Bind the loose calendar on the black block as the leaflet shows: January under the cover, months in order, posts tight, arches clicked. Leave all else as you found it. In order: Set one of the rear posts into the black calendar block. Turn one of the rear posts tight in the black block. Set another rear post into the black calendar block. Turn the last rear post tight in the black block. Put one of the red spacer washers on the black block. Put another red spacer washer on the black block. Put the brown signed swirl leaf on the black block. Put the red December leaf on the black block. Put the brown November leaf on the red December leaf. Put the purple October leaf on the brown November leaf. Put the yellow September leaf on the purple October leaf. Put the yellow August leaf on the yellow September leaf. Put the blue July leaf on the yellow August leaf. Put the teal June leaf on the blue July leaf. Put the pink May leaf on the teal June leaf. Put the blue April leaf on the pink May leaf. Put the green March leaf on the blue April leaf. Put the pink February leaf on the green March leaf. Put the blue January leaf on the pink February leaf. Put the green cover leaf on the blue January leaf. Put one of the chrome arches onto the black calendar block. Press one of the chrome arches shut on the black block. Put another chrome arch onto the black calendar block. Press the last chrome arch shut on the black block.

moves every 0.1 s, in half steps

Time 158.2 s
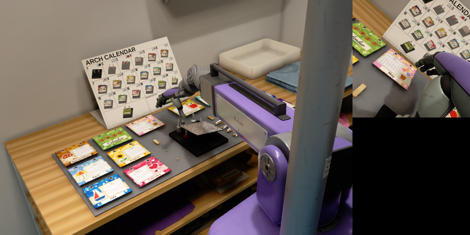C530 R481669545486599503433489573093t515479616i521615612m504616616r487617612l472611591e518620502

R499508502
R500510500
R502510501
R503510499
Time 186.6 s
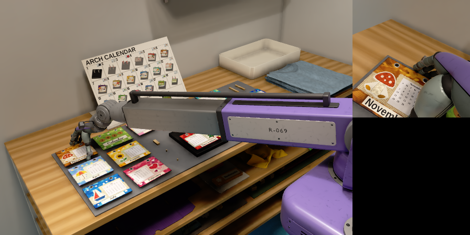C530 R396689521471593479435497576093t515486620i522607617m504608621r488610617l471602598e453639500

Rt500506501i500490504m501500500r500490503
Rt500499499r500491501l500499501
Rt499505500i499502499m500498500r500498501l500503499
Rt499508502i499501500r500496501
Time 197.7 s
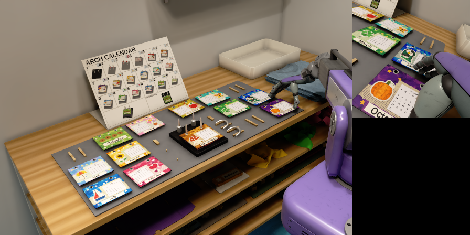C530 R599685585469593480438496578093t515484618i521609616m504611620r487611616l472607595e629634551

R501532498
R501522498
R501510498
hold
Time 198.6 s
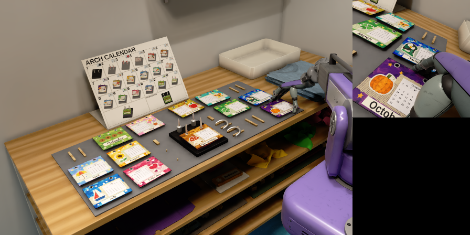C530 R599689585470593480438496578093t515487621i521604619m504607622r487608618l472598600e629639551

Rt500499499i500490503m500501499r500489502
Rt499503500i500501499m500499500r500499500l500502499
Rt498509502i500502499m501498501r500498501
Rt499509502i500501500m500498501r500496501
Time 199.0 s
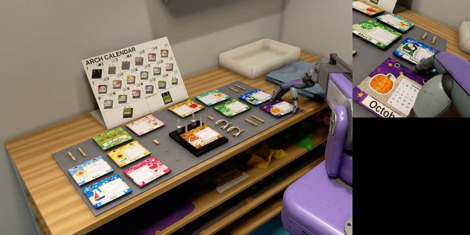C530 R599689585470593480438496578093t516488621i522602619m504608621r487607618l472598600e629639551

R498500499t500506501i499497501m500497501
Rt499504500r500501499
Rt497504501r501493502
Rt497504500i500499500m501495501
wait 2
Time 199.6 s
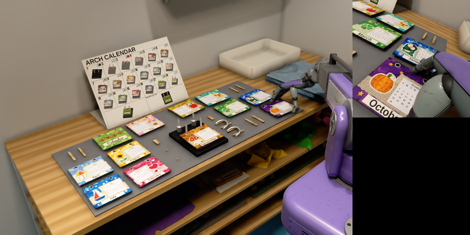C530 R599689585470593480438496578093t517489621i521601620m504608622r487606618l472599600e629639551

R501488498
R496474495
R475462483
R449454467t496504501
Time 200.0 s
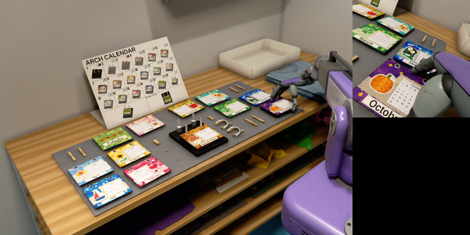C530 R597685584470593480438496578093t517488621i521600620m504608622r487606618l472599600e627635550

R427456454500498500500
R415464447
R409470445499498502500r500493502
R408472442
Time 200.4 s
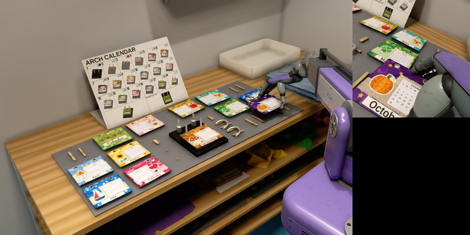C530 R580677574470593480437497577093t515488621i521600620m504607622r487606618l472599600e613628540

R407476441499496502500t498504500
R407478441
R408478442502498501500r501493502
R407478441502498501500
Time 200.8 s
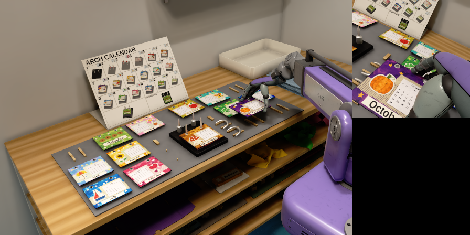C530 R561672561471593480435496576093t516488621i521600620m504607622r487605618l472599600e597624528

R407482441
R408484442499496502500m500497501
R408486442
R407488441501498503500
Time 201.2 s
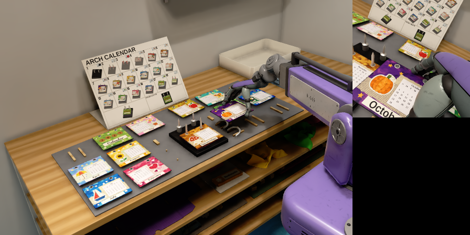C530 R541669549471593479434496575093t516488621i521600620m504607622r487605618l472599600e581621517

R407492441501498503500
R408496442
R413502447499498502500
R425508453
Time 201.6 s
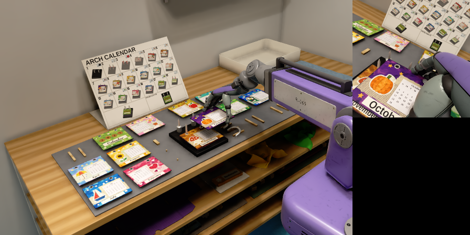C530 R522668537471593479433496574093t516488621i521600620m503607622r487605618l472599600e566621506

R444508465501498503500
R466506478
R487502491
R497500496
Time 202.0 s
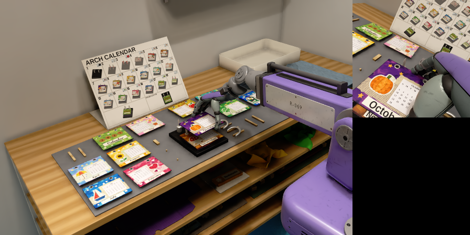C530 R513670532470593479432495574093t516488621i521600620m503607622r487605618l472599600e560622502

hold
Rr500493502
hold
hold
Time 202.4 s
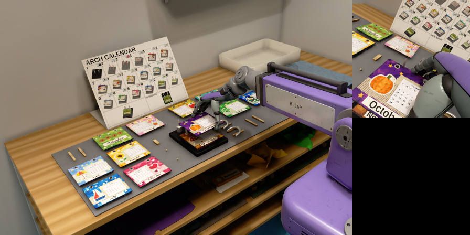C530 R513670532470593479432495574093t516488621i521600620m503607622r487605618l472599600e560622502

hold
R504500500
hold
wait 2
R499502502
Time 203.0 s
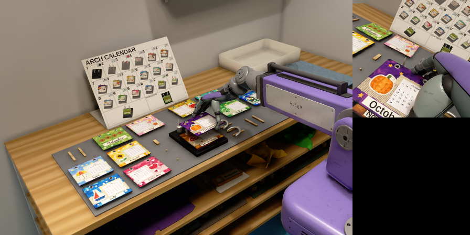C530 R513670532470593479432495574093t516488621i521600620m503607622r487605618l472599600e560622502

R499506502r501493502
R499512502
R500514500
R501518498
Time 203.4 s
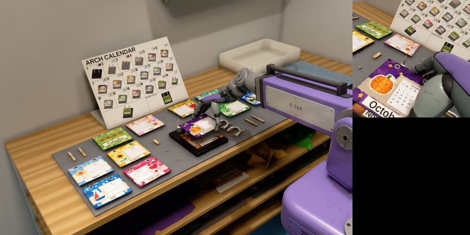C530 R513673532470593479432495574093t516488621i521600620m503607622r487605618l472599600e560624502

R503522499
R502532501
R502538501
R500532500
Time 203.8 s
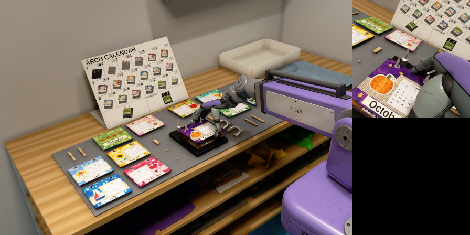C530 R513679532470593479432495574093t516488621i521600620m503607622r487605618l472599600e560630503

R501522498
R503512499m501497500
hold
hold
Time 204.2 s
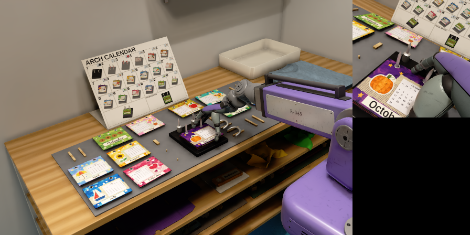C530 R513683532470593479432495574093t516488621i521600620m504607622r487605618l472599600e560632503

hold
R500498500t499502500m500499500r500497501
Rt500501500m500500501r499500500
Rt500499500i500501500m500501500r500501500
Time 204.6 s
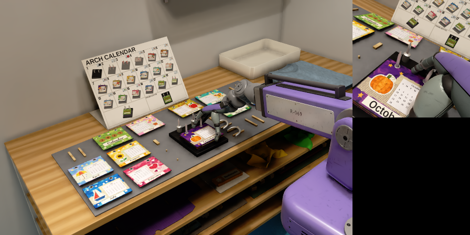C530 R513683532470593479432495574093t516487620i521600620m504608621r487606618l472599600e560632503

Rt500499499i500501499m500501499l500501499
Rt500499499i500502499r501501500l500502499
Rt500499499i500502499m500501499r500500501l500502499
Rt499498499i500502499m500502499r500501500l500502499
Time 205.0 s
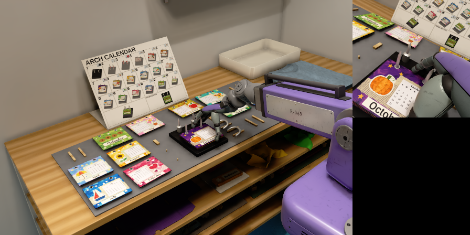C530 R513683532470593479432495574093t516486619i521602619m504609621r487607618l472601599e560632503

Ri500504498r500502499l500503498
Ri500505498r500505497l500504497
Ri500505498l499504497
R503490499r500502499l499503498
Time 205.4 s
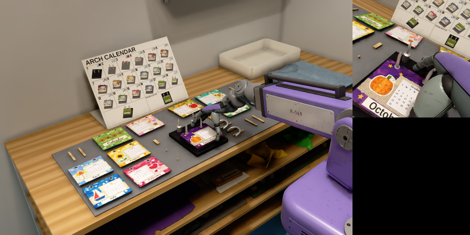C530 R513683532470593479432495574093t515484619i521607617m504611620r487612616l472605596e560632503

R503480499i500502499
R500460500l500501499
R500440500
R498434513
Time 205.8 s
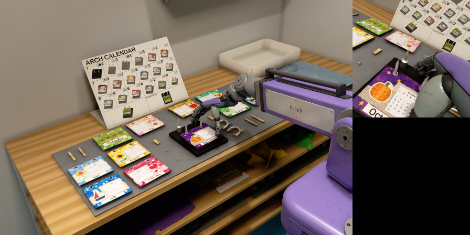C530 R513675532470593479432495574093t515484619i521609616m504611620r487612616l472607594e560626502

R493442535l500500501
R487462565498498499500
R482486592l500501500
R478506605
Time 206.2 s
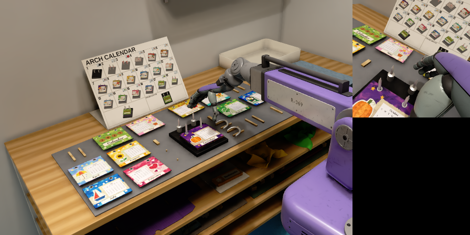C530 R510667545471593478432496573093t515484619i521609616m504611620r487612616l472607595e556620515

R478514610500500500500
R479518606
R479520606500500500500
R479524606
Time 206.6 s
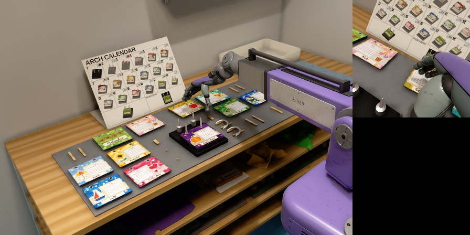C530 R506671567472593477431497573093t515484619i521609616m504611620r487612616l472608594e551623538

R479528606501498498500
R481530598
R483530590
R486528571
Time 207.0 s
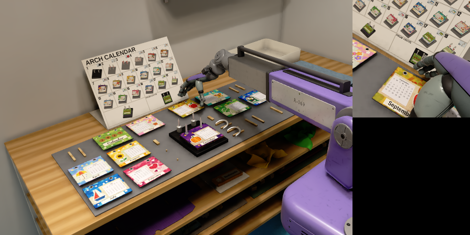C530 R501677589473593476430498572093t515484619i521609616m504611620r487612616l472608594e546629560

R490520546
R495510522
R501502507
hold
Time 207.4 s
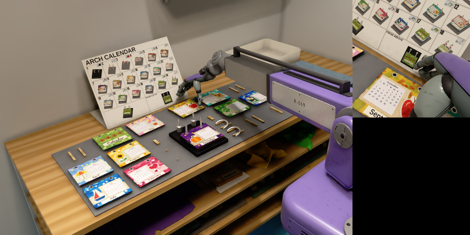C530 R500680595473593477431497572093t515484619i521609616m504611620r487612616l472608594e544632566

hold
hold
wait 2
R499496497
hold
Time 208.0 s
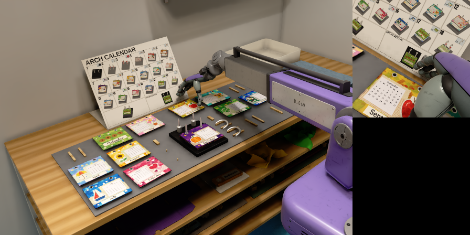C530 R500680595473593477431497572093t515484619i521609616m504611620r487612616l472608594e544632566

R501496498
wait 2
R504506497
R504516497
R504528497499500502500
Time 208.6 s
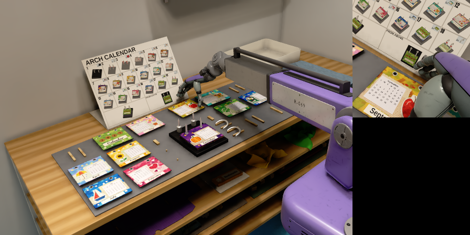C530 R500682595472593477431497572093t515484619i521609616m504611620r487612616l472608594e544633566

R504534497
R504530497
R501520498
R501510498
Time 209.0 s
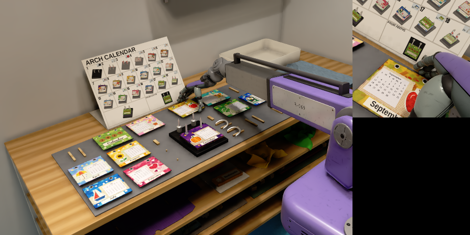C530 R500688595472593477431497572093t515484619i521609616m504611620r487612616l472608594e545639566

hold
hold
hold
Rt500503502i500498502m500496502r500496502l500493505
Rt500507503i500494503m500493503r500492503l500490506
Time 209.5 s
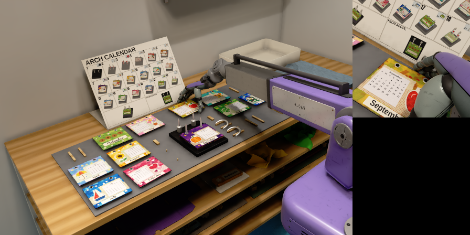C530 R500689595472593477431497572093t515485620i521608617m504609621r487610617l472604597e545639566

Rt500510503i500491504m500490503r500490503l500489506
Rt500504501i500490504m501500500r500489502
R503498499500502500500t499500500i500495502m501500500r500497501l500501500
Rt498505501i500503499m500499500r500497501
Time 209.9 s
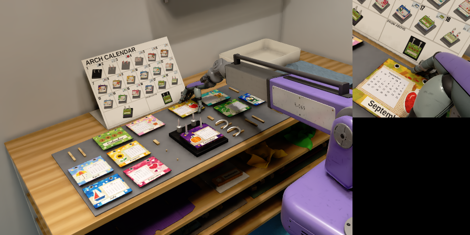C530 R500689595472593477431497572093t516486620i522600620m504607622r487605618l472598600e545639566

R501500498t499508502i500502499m500497501r500496501
hold
Rt499507502i499496502m500495502l500499501
Rt497506501
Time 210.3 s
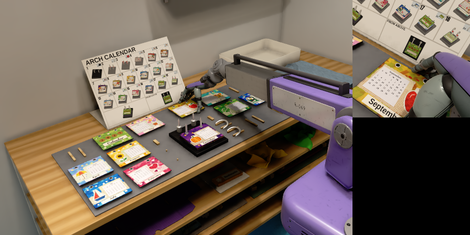C530 R500689595472593477431497573093t517488621i521601620m504608622r487605618l472598600e545639565

Rr501494502
Rt496507501m501494501r501494502
hold
R501498498
R501488498
R501474498
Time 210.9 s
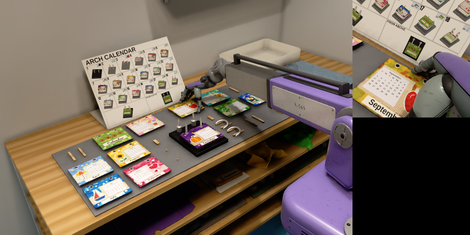C530 R500688595472593477431497573093t516488621i521599621m504607622r487605618l472598600e545638565

R503452490t496506501i500501500
R506434479
R512428454
R517436432
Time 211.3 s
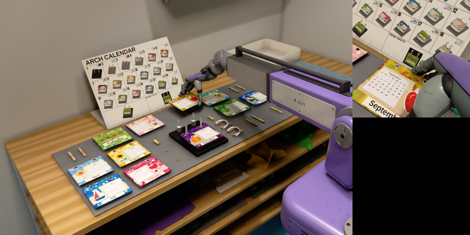C530 R501676590472593477431497573093t515488621i521600620m504607622r487605618l472598600e546628561

R519446415
R521458405
R521468401
R522476399499498502500
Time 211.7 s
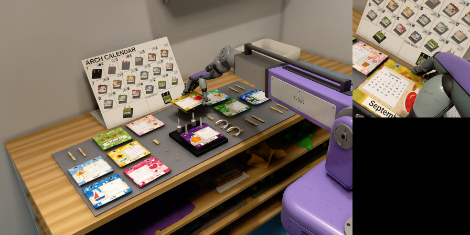C530 R505667572472593478431497573093t515488621i521600620m504607622r487605618l472598600e550620542

R522484399
R522490399
R522496399
R522504399
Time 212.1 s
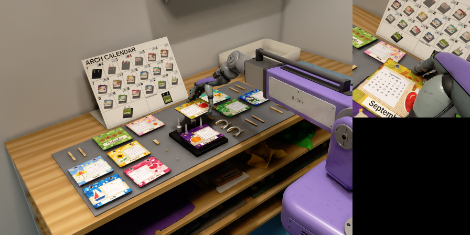C530 R509665550471593477431496572093t515488621i521600620m504607622r487605618l472598600e556618521

R522512408
R519516420
R513514444
R507512468
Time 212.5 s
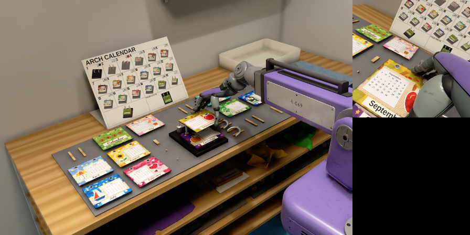C530 R513668534471593477431496572093t515488621i521600620m504607622r487605618l472598600e560621505

R505506487
hold
Rt498506501m501495501r500493502
hold
hold
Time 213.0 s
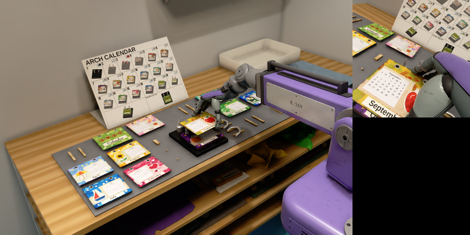C530 R514669532471593477431497572093t516488621i521600620m504607622r487605618l472598600e560621503

hold
hold
R500500500
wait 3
R500502500499502502500
R500508500499504502500
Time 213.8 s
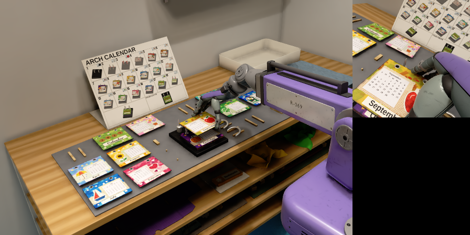C530 R513670532471593477431496573093t516488621i521600620m504607622r487605618l472598600e560622503

R500512500500504500500
R500514500
R500516500
R503520499
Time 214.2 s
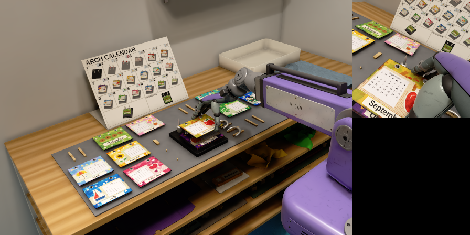C530 R513673532470593477433497574093t516488621i521600620m504607622r487605618l472598600e560624503

R503528499
R500536500
R500536500
R503526499
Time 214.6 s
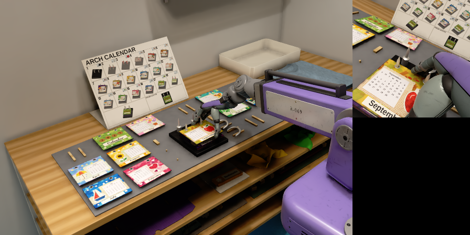C530 R513680532470593477432496574093t516488621i521600620m504607622r487605618l472598600e559630503

R503514499
hold
hold
hold
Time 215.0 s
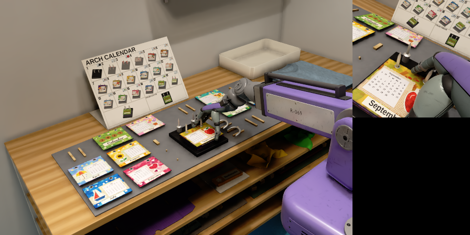C530 R513682532470593477433496574093t516488621i521600620m504607622r487605618l472598600e559631503

Rt499503500m500498500r501497501
Rt499500500m501500500r500501500
Rt500499500m500501500
Rt500499500i500501500m500501500l500501499
Rt500499499i500502499m500501499r500501500
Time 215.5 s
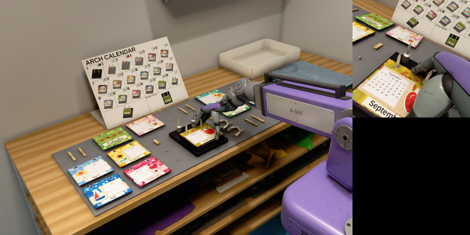C530 R513682532470593477433496574093t516486621i521600620m504609622r487607618l472598600e559631503

Rt500499499m500501499r500500501l500502499
Rt499495496i500505498m500504497r500504499l500504498
Rt500497498i500509496m500503498r500506497l501504497
Rt500499499m500501499r501504497l501504497
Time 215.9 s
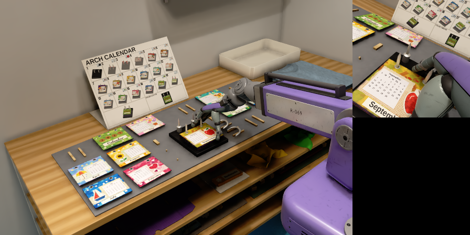C530 R513682532470593477433496574093t515482618i521606618m504612620r487611617l472602598e559631503

Rt501501500i500504497r501501499l500504497
Rt500501500l499504497
Rt499501500i500500499
R502492501
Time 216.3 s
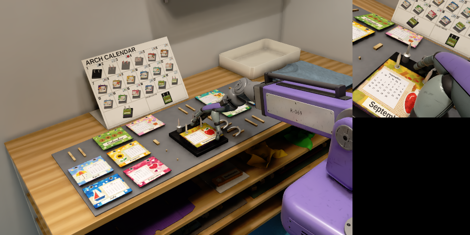C530 R513682532470593477433496574093t516484618i521610615m504611620r488612616l472607595e559631503

R502482501
R501464498
R501444498
R491436495
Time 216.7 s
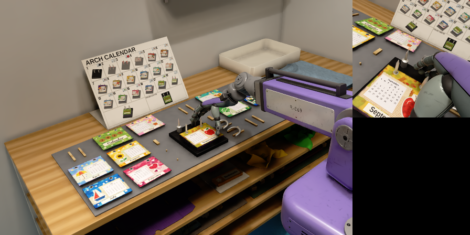C530 R513675532470593477433496574093t515484618i521610615m504611620r488612616l472607594e560626503

R472438493
R446454488
R420476481
R404496478500502500500
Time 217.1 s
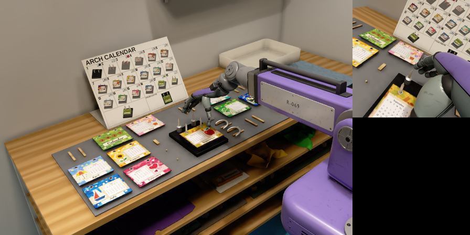C530 R502665530471593477433497574093t515484618i521610615m504611620r488612616l472607594e551618501

R400508476
R399512478
R399516478
R400520476
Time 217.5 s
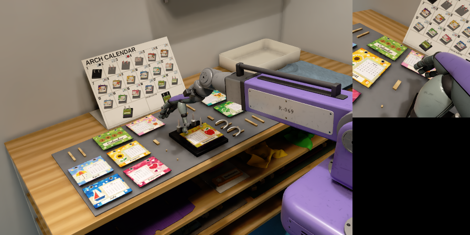C530 R481668525471593477433497574093t515484618i521610615m504611620r488612616l472607594e532620499

R400524476502502501500
R402526477
R404528476
R412528480
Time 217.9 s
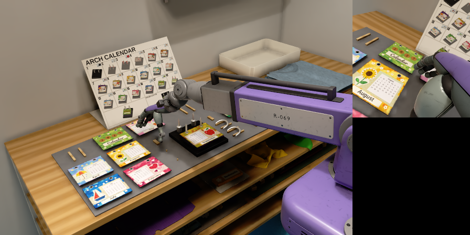C530 R460674520471593478434497575093t515484618i521610615m504611620r488612616l472607594e514625496

R420530481
R438528484
R461518489
R482508495
